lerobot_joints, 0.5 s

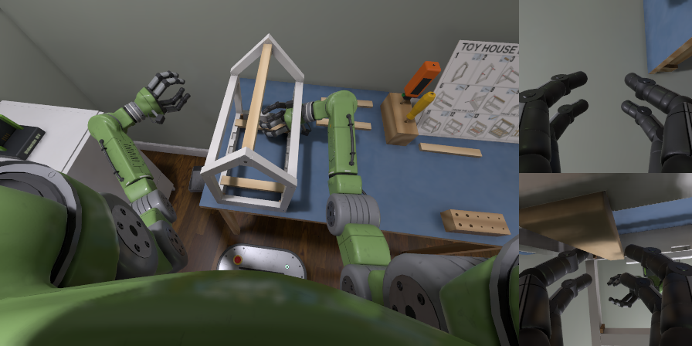R joints -4 1 55 46 89 -103 -126, 579 50 66, 12 84 -53, -98 19 7, 39, tips 18 -25 147, 18 29 147, -18 25 146, -18 -25 146. L joints 42 6 32 63 118 -99 -48, 615 340 151, 76 -65 0, 0 0 -100, 40, tips 18 28 146, 18 -28 146, -18 -28 147, -18 28 147. Torso joints 579. Base. Camera 95 9 644, 43 6 -90, 13 -99 0
{"right_j1.pos": -4.3, "right_j2.pos": 0.8, "right_j3.pos": 55.0, "right_j4.pos": 46.0, "right_j5.pos": 88.7, "right_j6.pos": -103.5, "right_j7.pos": -126.2, "right_grip.pos": 31, "right_thumb_x.pos": 18.2, "right_thumb_y.pos": -25.4, "right_thumb_z.pos": 146.7, "right_index_x.pos": 18.4, "right_index_y.pos": 29.2, "right_index_z.pos": 146.5, "right_middle_x.pos": -18.4, "right_middle_y.pos": 24.6, "right_middle_z.pos": 146.1, "right_ring_x.pos": -18.4, "right_ring_y.pos": -24.7, "right_ring_z.pos": 146.0, "left_j1.pos": 41.7, "left_j2.pos": 6.1, "left_j3.pos": 32.3, "left_j4.pos": 62.9, "left_j5.pos": 118.4, "left_j6.pos": -98.6, "left_j7.pos": -48.4, "left_grip.pos": 32, "left_thumb_x.pos": 18.1, "left_thumb_y.pos": 28.2, "left_thumb_z.pos": 146.4, "left_index_x.pos": 18.4, "left_index_y.pos": -27.9, "left_index_z.pos": 146.3, "left_middle_x.pos": -18.4, "left_middle_y.pos": -28.4, "left_middle_z.pos": 146.8, "left_ring_x.pos": -18.4, "left_ring_y.pos": 27.7, "left_ring_z.pos": 146.7, "t1.pos": 578.7, "forward.pos": 0.0, "left.pos": 0.0, "turn_left.pos": 0.0}

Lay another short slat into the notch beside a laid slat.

{"right_j1.pos": -1.8, "right_j2.pos": -5.1, "right_j3.pos": 60.2, "right_j4.pos": 50.2, "right_j5.pos": 91.4, "right_j6.pos": -107.7, "right_j7.pos": -122.1, "right_grip.pos": 27, "right_thumb_x.pos": 18.1, "right_thumb_y.pos": -25.8, "right_thumb_z.pos": 145.9, "right_index_x.pos": 18.4, "right_index_y.pos": 25.4, "right_index_z.pos": 146.5, "right_middle_x.pos": -18.4, "right_middle_y.pos": 25.1, "right_middle_z.pos": 146.2, "right_ring_x.pos": -18.4, "right_ring_y.pos": -25.3, "right_ring_z.pos": 145.6, "left_j1.pos": 41.7, "left_j2.pos": 6.1, "left_j3.pos": 32.4, "left_j4.pos": 62.9, "left_j5.pos": 118.4, "left_j6.pos": -98.6, "left_j7.pos": -48.4, "left_grip.pos": 32, "left_thumb_x.pos": 18.1, "left_thumb_y.pos": 29.0, "left_thumb_z.pos": 146.4, "left_index_x.pos": 18.4, "left_index_y.pos": -28.0, "left_index_z.pos": 146.2, "left_middle_x.pos": -18.4, "left_middle_y.pos": -28.9, "left_middle_z.pos": 146.4, "left_ring_x.pos": -18.4, "left_ring_y.pos": 27.6, "left_ring_z.pos": 146.8, "t1.pos": 578.6, "forward.pos": 0.1, "left.pos": 0.0, "turn_left.pos": 0.0}
